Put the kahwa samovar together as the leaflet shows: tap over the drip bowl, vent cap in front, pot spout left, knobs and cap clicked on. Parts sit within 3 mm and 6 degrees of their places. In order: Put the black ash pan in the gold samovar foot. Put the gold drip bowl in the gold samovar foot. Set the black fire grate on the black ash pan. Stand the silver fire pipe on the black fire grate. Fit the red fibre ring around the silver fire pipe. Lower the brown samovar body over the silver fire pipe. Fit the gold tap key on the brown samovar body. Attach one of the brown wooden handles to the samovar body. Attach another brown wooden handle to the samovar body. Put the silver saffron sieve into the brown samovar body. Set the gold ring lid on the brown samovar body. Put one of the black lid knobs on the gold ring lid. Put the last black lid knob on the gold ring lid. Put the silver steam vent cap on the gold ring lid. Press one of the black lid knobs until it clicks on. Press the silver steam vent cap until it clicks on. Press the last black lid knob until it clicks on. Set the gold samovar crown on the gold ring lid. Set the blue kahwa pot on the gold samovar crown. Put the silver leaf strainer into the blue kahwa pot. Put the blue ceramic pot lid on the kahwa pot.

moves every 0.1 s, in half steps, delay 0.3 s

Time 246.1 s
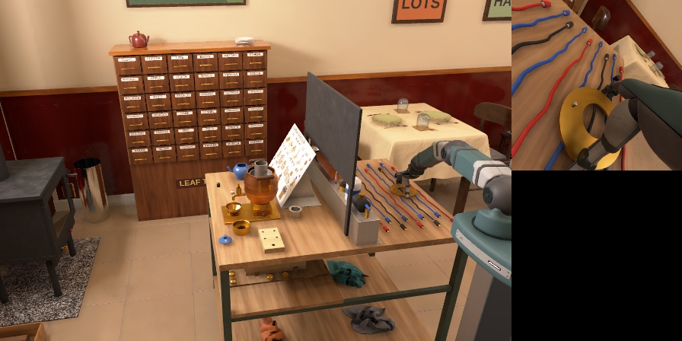C525 R681743694500600501503499600096t515473614i521621615m504623615e681647588

Rt500499499i500499500
Rt500504502i500497502m500498501
Rt500506503i500495503m500496502
Rt500506503i500495503m500496502
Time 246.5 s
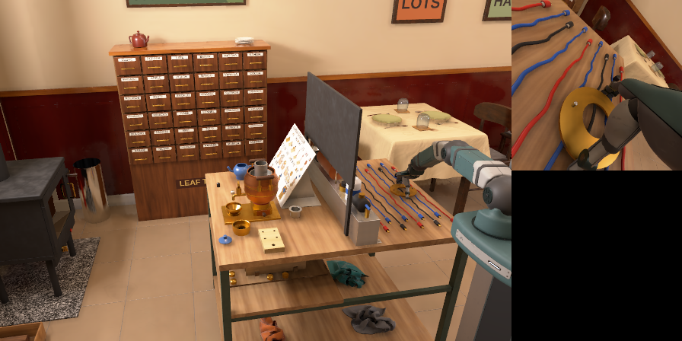C525 R681743694500600501503499600096t515474615i521618616m504621616e681647588

Rt500507503i500494503m500496502
hold
R500496500500500500500t500502501i500497502m500499501
R500484500t500499500i500498501m500501500
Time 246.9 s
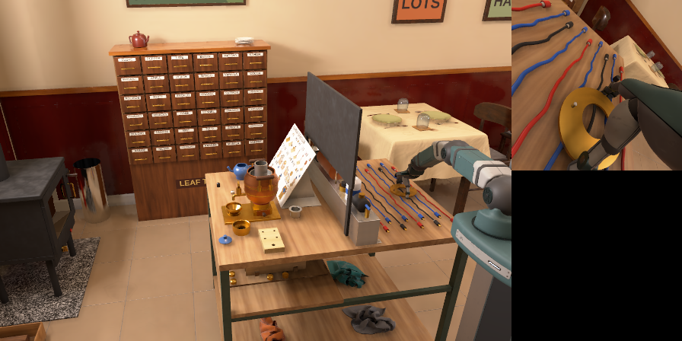C525 R681743694500600501503499600096t515478617i521616617m504617617e681647588

R500470500t500498499i500499501
R502462500t501500500i500498501m500500501
R502462500t500499500i500500501m500500501
R500464502i500502499m500501500
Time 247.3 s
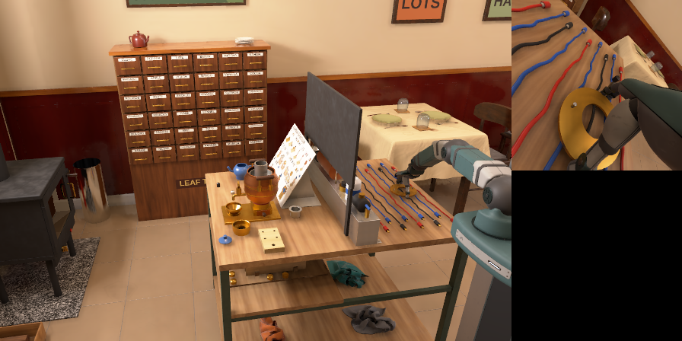C525 R681742694500600501503499600096t515478617i521615618m504616619e681646588

R498468502t500494497i500510493m500509494
R500486500t500492495
R502504498m500506495
Rt500496497i500503498m500502498
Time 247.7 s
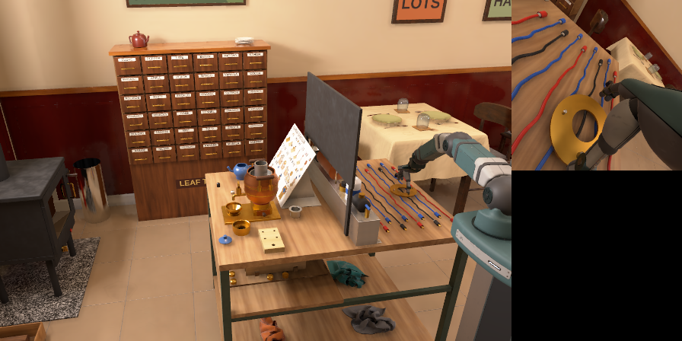C525 R681734694500600501503499600096t515477617i521615619m504617619e681639588

R502504500
hold
hold
hold
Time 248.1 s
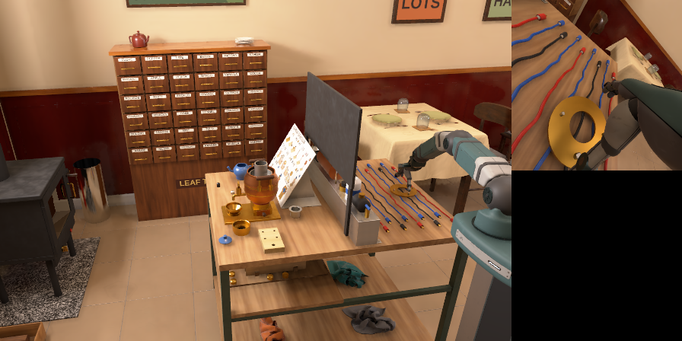C525 R681733694500600501503499600096t515469612i521624612m504625613e681637588

R498504498
R498510498
R500512498
R500510500
R500508500
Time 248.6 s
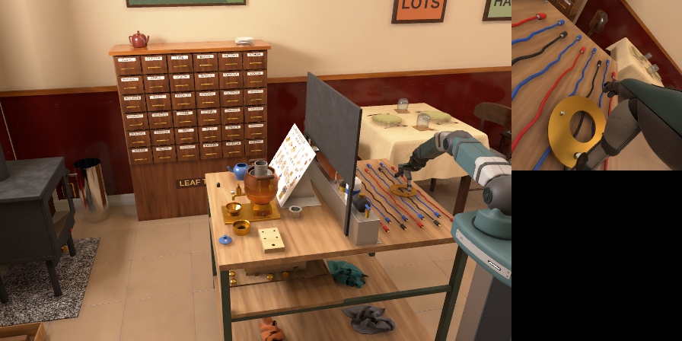C525 R681733694500600501503499600096t515468611i521625612m504625613e682638588

R498510498
R500510500
R500512500
R500512500
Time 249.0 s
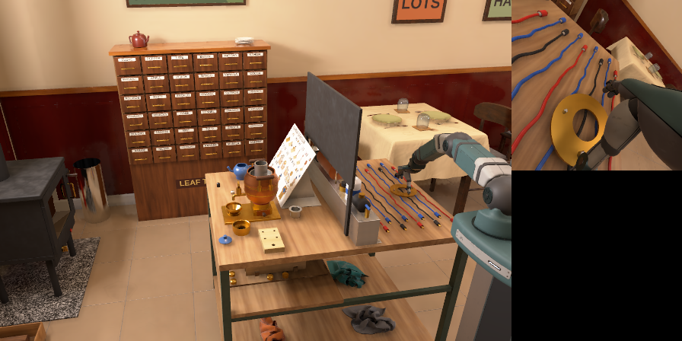C525 R681736694500600501503499600096t515468611i521625612m504625613e681640588

R500510498
R500510500
R500510500
R500512500
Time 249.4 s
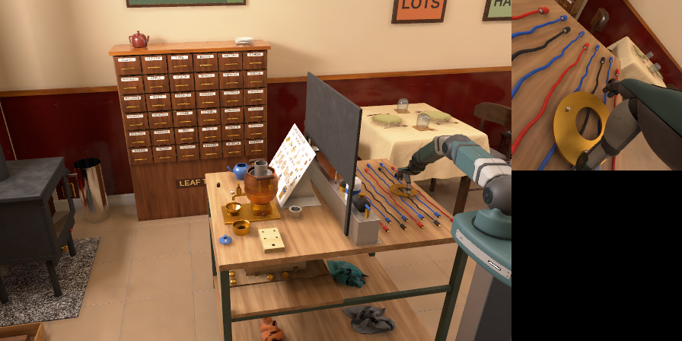C525 R681738694500600501503499600096t515468611i521625612m504625613e681642588

R500510500
R500510500
R500510500
R500510500
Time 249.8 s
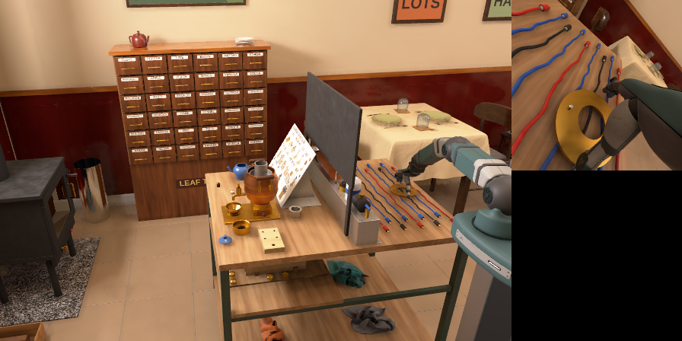C525 R681741694500600501503499600096t515468611i521625612m504625613e681645588

R500510500
hold
hold
hold
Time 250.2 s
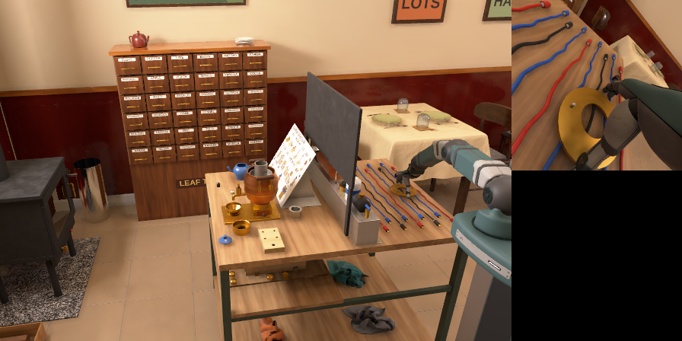C525 R681743694500600501503499600096t515468611i521625612m504625613e681647588

hold
Rt500503502i500498501m500499501
Rt500505503i500496503m500498501
Rt500504502i500497502m500497502
Rt500504502i500497502m500498501
Rt500498499i500499500
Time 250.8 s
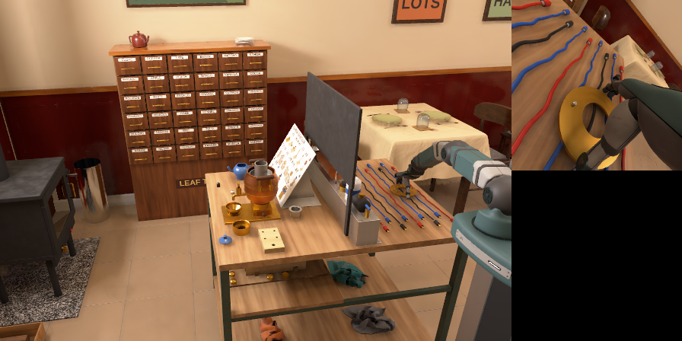C525 R681743694500600501503499600096t515469612i521624612m504625613e681647588

Rt500499500i500498501
Rt500497498i500500501m500500501
Rt500501500i500501500m500500501
Rt500507503i500496501m500497501
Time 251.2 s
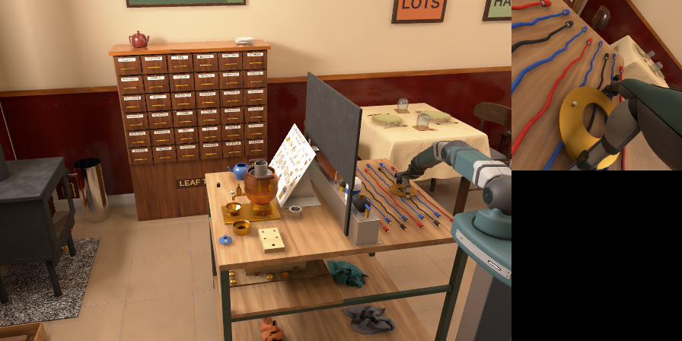C525 R681743694500600501503499600096t515472614i521620614m504622615e681647588

Rt500503502i500499501m500497502
Rt500502501i500496502m500498500
hold
Rt500503501i500495502m500498501
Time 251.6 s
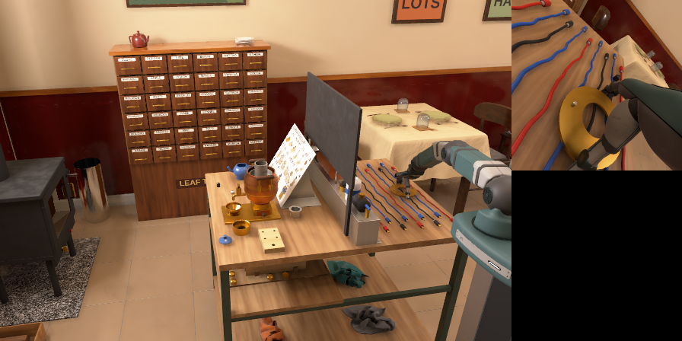C525 R681743694500600501503499600096t515474615i521618616m504621616e681647588

Rt500504502i500495503m500498502
Rt500505503i500495503m500497502
Rt500506503i500494503m500497502
Rt500508503i500493503m500496502
Rt500509504i500492504m500496502
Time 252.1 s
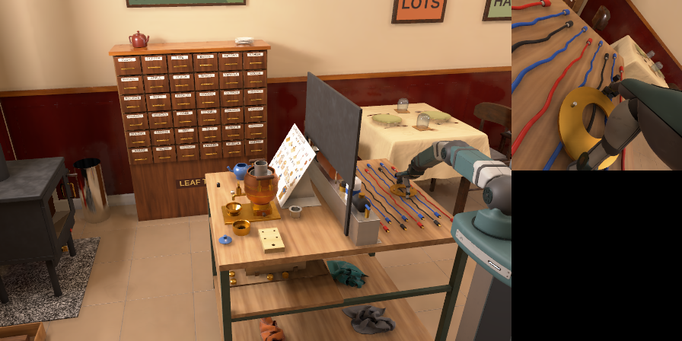C525 R681743694500600501503499600096t515476616i521615617m504619617e681647588

R500502498t501509504i499491504m500495502
R500496498t501510504i499490504m500495502
R500490498498502502500t501513504i499488504m500495502
R500478498t500514505i499487505
